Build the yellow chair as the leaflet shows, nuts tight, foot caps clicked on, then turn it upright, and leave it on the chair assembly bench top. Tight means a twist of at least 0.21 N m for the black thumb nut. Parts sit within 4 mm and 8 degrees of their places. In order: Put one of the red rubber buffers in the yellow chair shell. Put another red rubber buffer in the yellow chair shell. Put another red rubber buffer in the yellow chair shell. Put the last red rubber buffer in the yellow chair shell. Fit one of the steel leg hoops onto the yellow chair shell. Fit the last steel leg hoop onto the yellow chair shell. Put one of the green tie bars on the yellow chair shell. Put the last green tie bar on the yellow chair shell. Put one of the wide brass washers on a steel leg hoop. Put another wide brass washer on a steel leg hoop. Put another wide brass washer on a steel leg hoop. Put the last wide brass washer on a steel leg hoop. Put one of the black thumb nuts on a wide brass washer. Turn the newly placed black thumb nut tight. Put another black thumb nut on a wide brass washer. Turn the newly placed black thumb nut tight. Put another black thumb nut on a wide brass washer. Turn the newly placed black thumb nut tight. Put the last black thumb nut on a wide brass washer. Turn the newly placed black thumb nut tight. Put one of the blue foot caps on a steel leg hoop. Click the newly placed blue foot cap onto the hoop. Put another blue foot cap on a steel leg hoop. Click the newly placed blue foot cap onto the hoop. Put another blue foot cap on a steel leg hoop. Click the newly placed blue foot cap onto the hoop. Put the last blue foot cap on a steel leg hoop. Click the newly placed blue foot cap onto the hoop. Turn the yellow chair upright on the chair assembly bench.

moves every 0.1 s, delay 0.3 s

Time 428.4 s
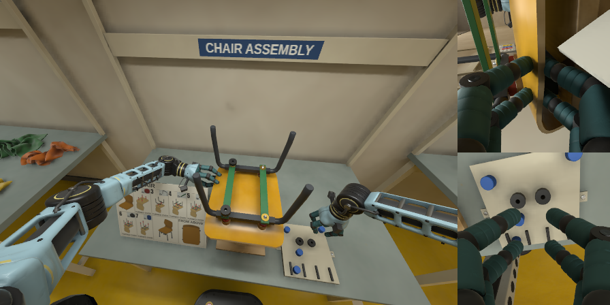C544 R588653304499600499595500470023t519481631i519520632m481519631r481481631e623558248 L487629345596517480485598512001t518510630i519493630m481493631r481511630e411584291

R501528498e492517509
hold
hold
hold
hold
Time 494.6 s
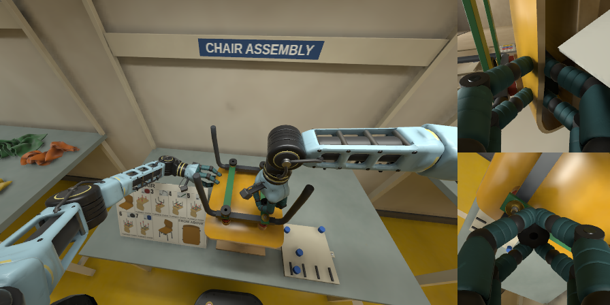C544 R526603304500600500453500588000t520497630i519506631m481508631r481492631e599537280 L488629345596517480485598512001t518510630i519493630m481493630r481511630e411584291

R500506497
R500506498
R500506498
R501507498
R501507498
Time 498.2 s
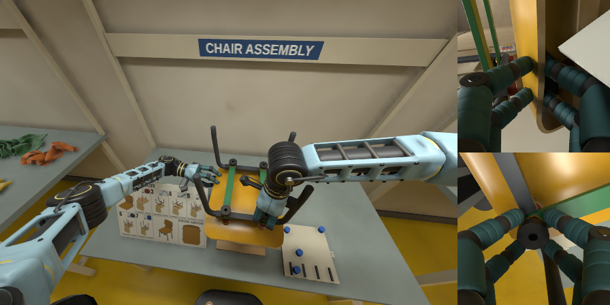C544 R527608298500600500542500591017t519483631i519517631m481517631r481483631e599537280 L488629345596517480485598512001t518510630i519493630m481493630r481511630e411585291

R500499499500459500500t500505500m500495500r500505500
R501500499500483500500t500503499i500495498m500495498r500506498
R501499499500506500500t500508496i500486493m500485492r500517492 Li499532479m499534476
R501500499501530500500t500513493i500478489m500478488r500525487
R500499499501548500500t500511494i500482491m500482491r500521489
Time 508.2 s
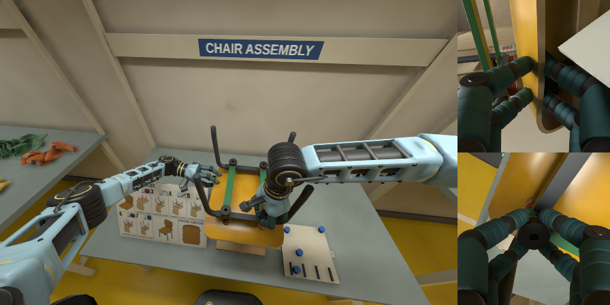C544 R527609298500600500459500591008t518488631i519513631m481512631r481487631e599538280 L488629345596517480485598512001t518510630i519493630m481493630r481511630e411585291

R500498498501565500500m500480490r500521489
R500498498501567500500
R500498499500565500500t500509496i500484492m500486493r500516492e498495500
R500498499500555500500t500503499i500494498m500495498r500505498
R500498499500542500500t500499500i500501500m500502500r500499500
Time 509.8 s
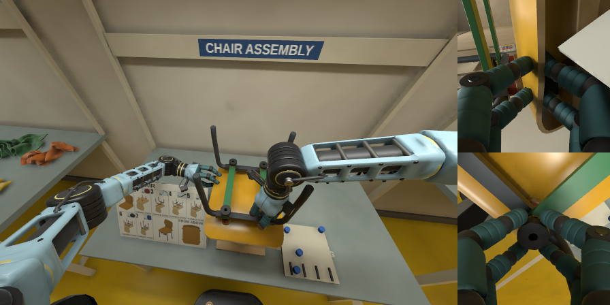C544 R527609298500600500578500562010t519487630i519513630m481512630r481487630e599536280 L488629345596517480485598512001t518510630i519493630m481493630r481511630e411584291

R500500499500435500500
R500500498500434500500
R500500498500435500500t499502501i500497501m500500502r500503501
R500499499500445501500e500502500
R500499499500459501500t499497501m500499502
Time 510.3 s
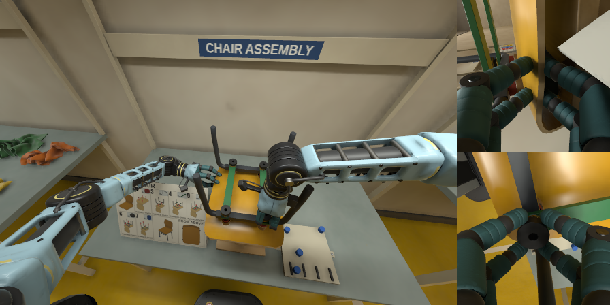C544 R527609298500600500526500597011t519487630i519514630m481512629r481486630e599537280 L488629345596517480485598512001t518510630i519493630m481493630r481511630e411584291

R500500499500483500500t500503499i500494498m500496499r500506498
R500500499500505500500t500513494i500480490m500482491r500519490
R500500498500530500500t500521489i500471482m500472483r500529482
R500500498500548500500t499514493i500478488m500480489r500521488
R501499498500560500500t499511495i500480489m500482490r500520489
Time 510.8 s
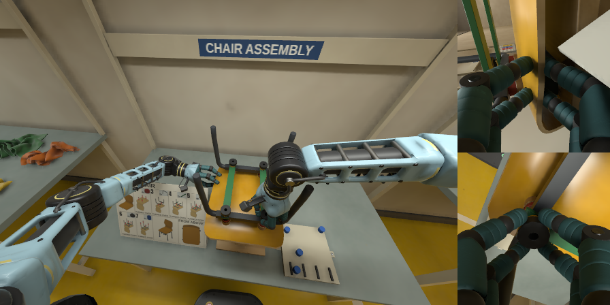C544 R527609298500600500459500591009t519487631i519512631m481511630r481489631e600538280 L488629345596517480485598512001t518510630i519493630m481493630r481511630e411584291

R501498498500565500500m500483491e500495499
R501498498500567500500t499509496i500482490m500484491r500518490
R500498498501565500500t499508496i500483491m500485492r500517491
R500499498500555500500t499504498i500489494m500491495r500511494
R500499498500540500500t499496501i500500499m500501500r500500499
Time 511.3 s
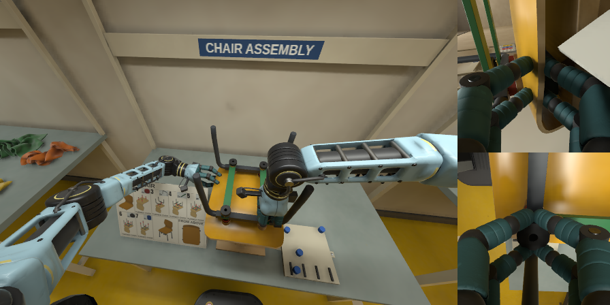C544 R527609298500600500516500599000t519494628i519507629m481507628r481493629e599538280 L488629345596517480485598512001t518510630i519493630m481493631r481511630e411584291

R500499499500517500500t499491503i500508502m500509503r500492502
R500499499500495500500t499491503i500509502m500509503r500490502
R500499499501470500500t499491502i500510502m500510502r500490502e500499500
R501499499501452500500i500508501m500508501r500492501
R501500499500440500500t500499500i500503500r500498500
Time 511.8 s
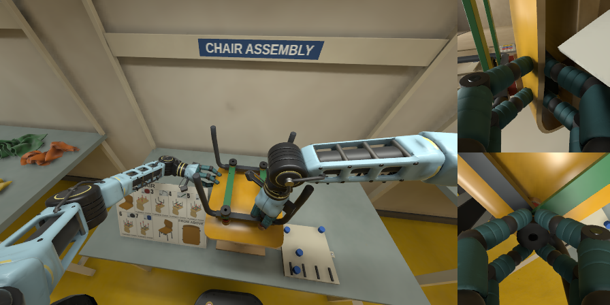C544 R527609298500600500575500566003t519490629i519509629m481509629r481491629e599537280 L488629345596517480485598512001t518510630i519493630m481493630r481511630e411584291

R501500498500435500500t500501500i500499500m500499500r500501500
R500500498500434500500t500502500e500504501
R500500498500435500500t500505500i500495500m500495500r500505500
R500499499500445500500t500505500i500495500m500495500r500505500
R500499499500459500500t500505500i500495500m500495500r500505500
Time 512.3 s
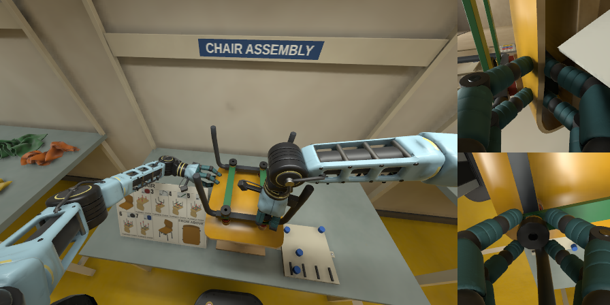C544 R527609298500600500526500597020t518482631i519518631m481519631r481482631e599538280 L488629345596517480485598512001t518510630i519493630m481493630r481511630e411584291

R500499499500483500500t500503499i500496499m500497499r500503499
R501500499500506500500t500509496i500486494m500487494r500513494 Lt501475484i499532478m499533477r499459462
R501500499500530500500t500511495i500482491m500483492r500518491e499497500 Li499532478m499533477r499459462
R501500499500548500500m500486493r500517492 Li499532478m499533477r499459462
R500499499500560500500i500486493m500488495r500514494 Li499532479m499533477r499459462
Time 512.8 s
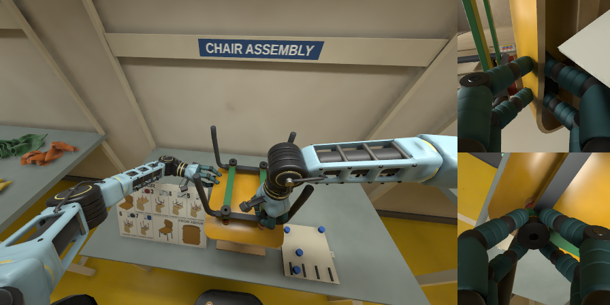C544 R527609298500600500460500592009t518488631i519513631m481513631r481487631e600539280 L488629345596517480485598512001t518510630i519493630m481493630r481511630e411585291

R500499499500565500500i500484493m500487494r500516493
R500499499500567500500t500511495i500482491m500485493r500518491e498495500
R500499498501565500500t500509496i500486493m500488494r500514493
R500499498501555500500t500503499i500495498m500496498r500505498
R500498499501540500500t500498500i500501500m500502500r500499500
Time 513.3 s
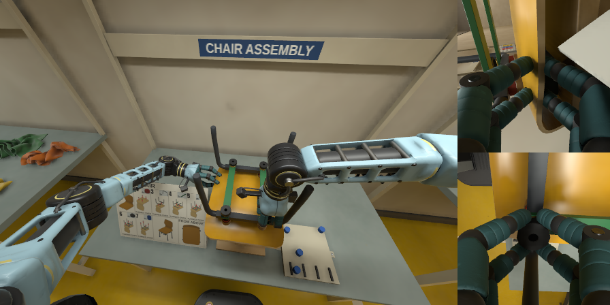C544 R527609298500600500517500599004t519490630i519511630m481509629r481489630e599538280 L488629345596517480485598512001t519510630i519493630m481493630r481511630e411585291

R500499499500517500500t500496500i500503500m500503500r500497500
R501499499500495500500m500502500r500497500
R500499499500470500500
R500499499500452500500m500501500e501501500
R500500498500440500500
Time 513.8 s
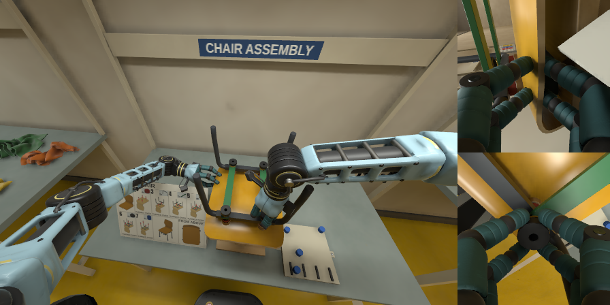C544 R527609298500600500575500566008t519488630i519513630m481511630r481487630e599536280 L488629345596517480485598512001t519510630i519493630m481493630r481511630e411584291

R501500498500435500500
R500500499500434500500r500501500
R500500499500435500500t500502501i500497501m500499502r500503501
R500500499500445500500t500497501e500502501
R500500499500459500500r500503501
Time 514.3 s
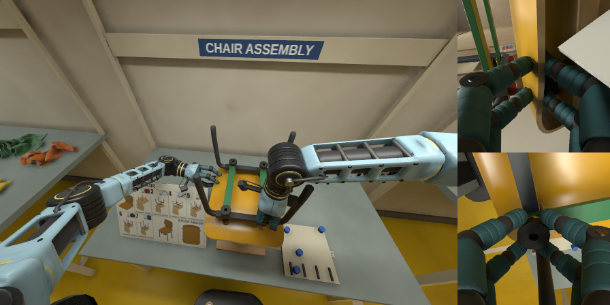C544 R527609298500600500526500597011t519487630i519514630m481512629r481485630e599537280 L488629345596517480485598512001t519510630i519493630m481493630r481511630e411584291

R500500498500483500500t499509497i500486494m500487495r500514494
R500500498500505500500t499520491i500473484m500475485r500527484
R500500498500530500500t500523488i500468479m500471480r500530480
R500499498500548500500t500517492i500475485m500481488r500521487
R500498498500560500500t499509496i500483491m500486492r500516491e498496500
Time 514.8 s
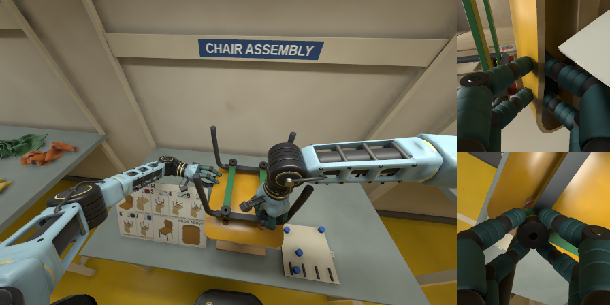C544 R527609298500600500460500592011t519485631i519512631m481510631r481488631e599538280 L488629345596517480485598512001t519510630i519493630m481493630r481511630e411585291

R500498498500565500500t499509496i500482490m500484491r500517490
R500498498500567500500t499510496i500481490r500518490
R500498498500565500500t499510496i500482490m500484491r500517491
R500498498501555500500t499505498i500488494m500490495r500511495
R500498498501542500500t499497501i500499499m500502500r500500499e499495499
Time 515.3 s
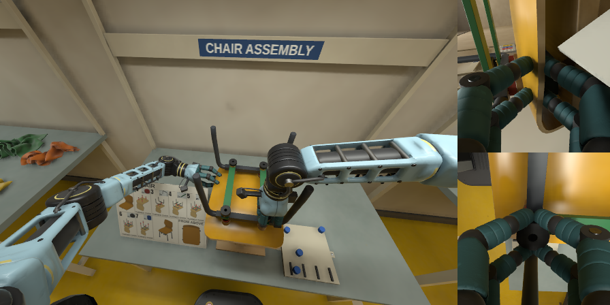C544 R527609298500600500516500599000t520493628i519508629m481506628r481493629e599538280 L488629345596517480485598512001t519510630i519493630m481493630r481511630e411584291

R500498499501526500500t499491502i500508501m500510502r500492501
R500499499500513500500t499491502i500509501m500511502r500490502
Rt499491502i500509501m500511502r500490502
Rt499494501i500506501m500508502r500492502
Rt500499501i500501501m500502501r500497501
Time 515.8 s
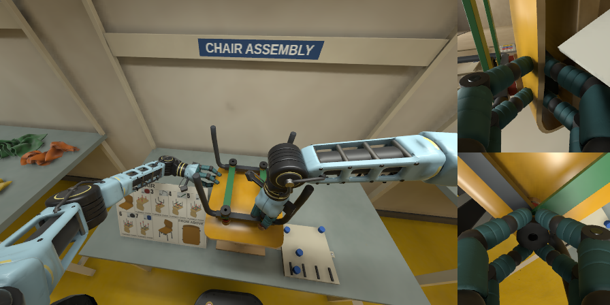C544 R527609297500600500576500564003t520490629i519510630m481508629r481491629e599536279 L488629345596517480485598512001t519510630i519493630m481493630r481511630e411584291

Rt500501500m500499500r500501500
R500499498500495500500t500502500
R500499498500488500500i500499500
R500499498500473500500
R500500499500457500500
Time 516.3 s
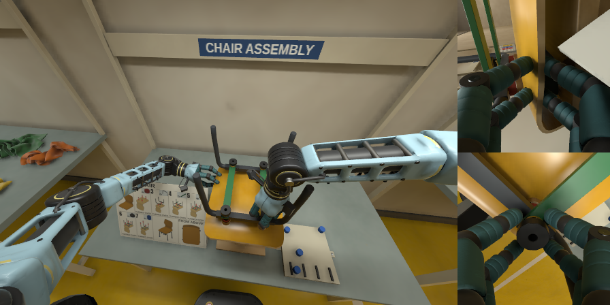C544 R527609298500600500579500561019t519482631i519517631m481518631r481482631e599536279 L488629345596517480485598512001t519510630i519493630m481493630r481511630e411584291

R500500499500444500500
R501500499500437500500e500504501
R501500498500435500500
R501499498500434500500
R500499499500440500500t500506500i500494500m500495500r500505500
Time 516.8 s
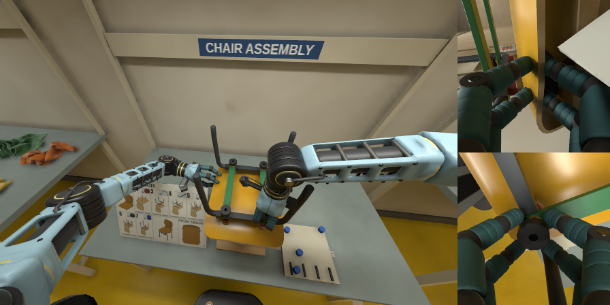C544 R527609298500600500542500591018t519483631i519517631m481517631r481483631e599537280 L488629345596517480485598512001t519510630i519493630m481493630r481511630e411584291

R500499499500451500500e501500500
Rm500495500r500505500
R500500498500494500500t500503499i500495498m500496499r500504499
R500500499500518500500t500508496i500486493m500489495r500512494
R500500499500540500500t500507496
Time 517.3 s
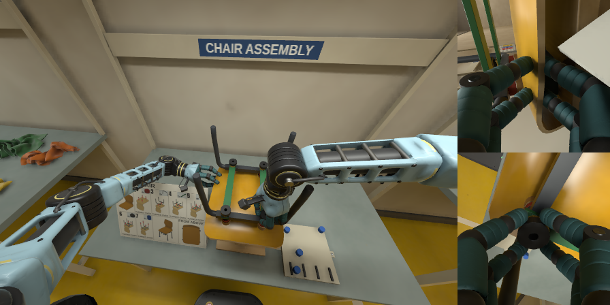C544 R527609298500600500464500593010t519488632i519514632m481513631r481487631e599539280 L488629345596517480485598512001t519510630i519493630m481493630r481511630e411584291

R500499499500555500500
R501499499501563500500i500489495m500493497r500509496
R501498499501566500500t500509497i500484493m500488495r500514494e500495499
R500498499501567500500t500511495i500480490m500484492r500518491
R500498498500561500500t500506498i500490496m500492497r500509496
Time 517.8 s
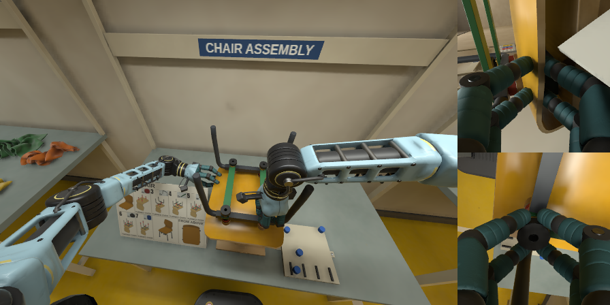C544 R527609298500600499499501600005t519490630i519511630m481510630r481489630e599538280 L488629345596517480485598512001t519510630i519493630m481493630r481511630e411584291

R500498498500549500500t500499500i500501500m500501500r500499500 Lt499475484
Rt500497500i500503500m500504500r500497500
R500499499500506500500t500497500i500503500m500504500r500497500
R500499499500482500500
R501500499500460500500m500501500e500501500
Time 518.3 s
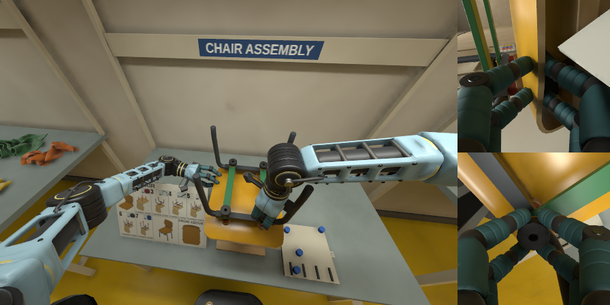C544 R527609297500600500572500570007t519489630i519512631m481510630r481488630e599537280 L488629345596517480485598512001t519510630i519493630m481493630r481511630e411584291

R501500499500445500500
R501500498500437500500
R500499498500434500500r500501500
R500500498500433500500e500503501
R500500499500439501500t499498501i500496500m500503501r500503501
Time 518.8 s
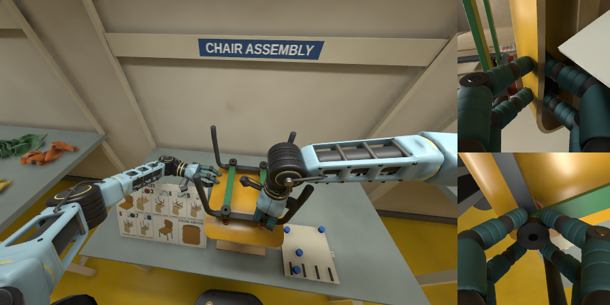C544 R527609298500600500550500586011t519487630i519515631m481513630r481485630e599537280 L488629345596517480485598512001t518510630i519493630m481493630r481511630e411584291

R500500499500451501500
Ri500501500m500502501r500501500
R501499499500494500500t500511496i500486493m500485494r500514493
R501499499500518500500t500521490i500472483m500470484r500528483
R500499499500540500500t500521489i500470482m500470482r500529482
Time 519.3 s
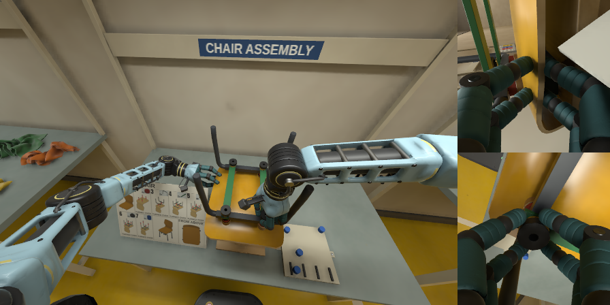C544 R527609298500600500464500593011t519485631i519512631m481515630r481487631e599538280 L488629345596517480485598512001t518510630i519493630m481493630r481511630e411584291

R500499498500555500500t500517490i500473483m500474484e498495500
R500498498500563500500t499515492i500475484m500476485r500525484
R500498498500566500500t499513493i500477486m500478487r500523486
R500498498500567500500t499512494i500478487m500480488r500522487
R500498498500561500500t499510495i500481489m500483490r500519489
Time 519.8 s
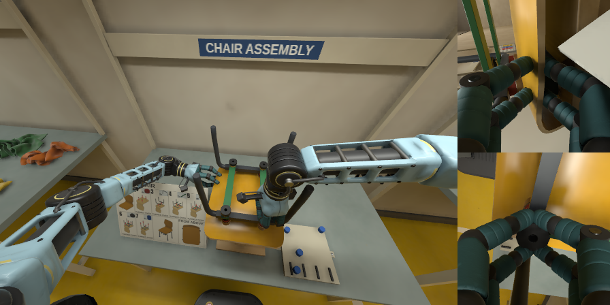C544 R527609298500600500490500599000t520494628i519506628m481506627r481493628e599539280 L488629345596517480485598512001t518510630i519493630m481493631r481511630e411584291

R500498498501549500500t499502499i500492496m500493497r500509496e498496500
Rt499493502i500505501m500506502r500495501
R500498498501506500500t499490503i500510502m500510503r500491502
R500498499500482500500t499490503i500510503m500511503r500490503
R501499499500460500500t499492503i500510503m500511503r500490503
